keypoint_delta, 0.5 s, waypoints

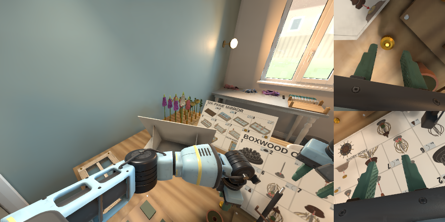R 384 313 195, 7 98 19, -57 -11 81, 39. L 230 530 263, 0 100 0, -20 0 -98, 38. Base. Head 26 26. Camera 568, 0 43 90, 100 0 0

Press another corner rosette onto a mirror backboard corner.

R500500500 L504532503 B500500500
